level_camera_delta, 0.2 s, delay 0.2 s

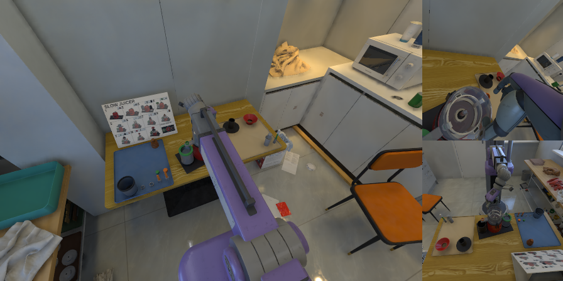R -29 648 702, -1 100 -1, 54 1 84, 34, tips 16 12 112, 15 85 116, 6 37 87, -9 31 78, -19 32 71. Base. Head -20 49. Camera 1672, 0 75 66, 100 0 0

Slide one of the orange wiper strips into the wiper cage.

R421523433497472501479t502514492i502484489m500500500r500500500l501500500 B500500500
